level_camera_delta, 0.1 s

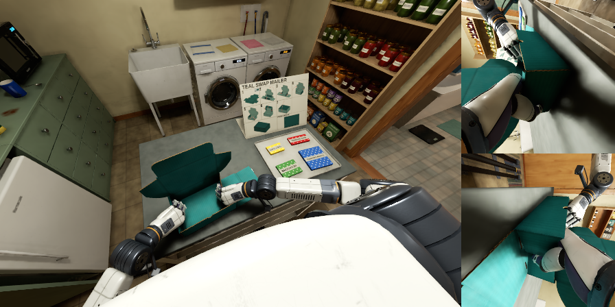R -36 654 284, -45 66 60, -78 2 -62, 0, tips 16 43 123, 20 56 126, 2 51 125, -12 48 121, -28 50 109. L -226 642 191, -29 72 63, -89 4 -46, 4, tips 11 -38 123, 20 -57 124, 4 -58 124, -12 -58 121, -28 -58 109. Base. Head -23 53. Camera 683, 0 79 61, 100 0 0

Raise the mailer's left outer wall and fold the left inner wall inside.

R501503500500499501500t504532482i500478490m503490495r501497498l500500500 L499524501498499500496t504489497i501505498m500501500r500501500l500500501 B500500500 E499500
